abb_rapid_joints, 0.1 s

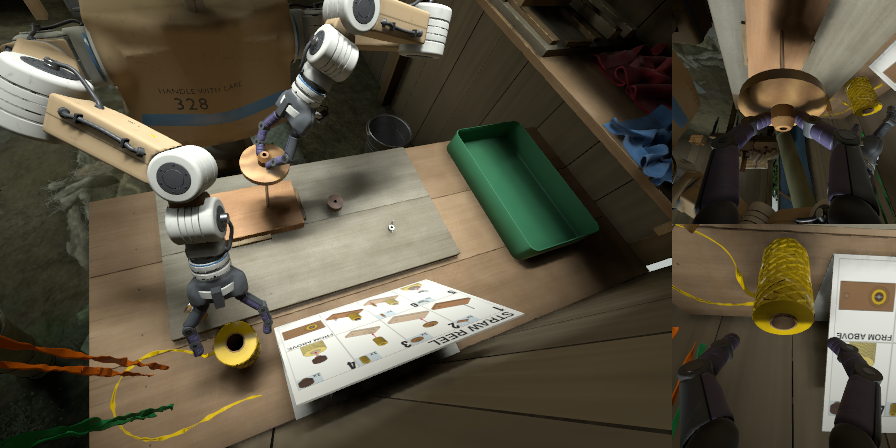R joints 121 -3 -126 61 -58 6 74, 637 -131 955, 61 -7 -79, 11 99 0, 104, tips 0 -60 146, 0 60 147. L joints 120 29 -75 115 -68 25 23, 338 38 1050, 8 -55 -83, 99 16 0, 22, tips 0 18 145, 0 -20 146. Torso joints 391. Base. Camera 743 -82 1558, -36 33 -87, 42 89 16
T_ROB_R: MoveAbsJ [121.3,-2.6,-125.8,61.4,-57.6,5.6,73.9], vmax, fine, tool0;
T_ROB_R: g_MoveTo 103.7;
T_ROB_R: Set_thumb [0.0,-60.5,145.8];
T_ROB_R: Set_index [0.0,59.8,146.6];
T_ROB_L: MoveAbsJ [120.4,29.2,-74.9,115.5,-67.9,25.2,23.0], vmax, fine, tool0;
T_ROB_L: g_MoveTo 21.8;
T_ROB_L: Set_thumb [0.0,18.5,145.5];
T_ROB_L: Set_index [0.0,-19.9,146.1];
Set_torso [390.6];
Set_base [0.0,0.0,0.0];

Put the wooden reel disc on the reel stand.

T_ROB_R: g_MoveTo 104.1;
T_ROB_R: Set_thumb [0.0,-60.0,146.1];
T_ROB_R: Set_index [0.0,59.7,147.0];
T_ROB_L: MoveAbsJ [119.7,29.3,-75.1,116.2,-67.6,24.4,23.2], vmax, fine, tool0;
T_ROB_L: g_MoveTo 7.2;
T_ROB_L: Set_thumb [0.0,-3.0,135.8];
T_ROB_L: Set_index [0.0,10.9,131.3];
Set_base [0.1,-0.1,0.0];
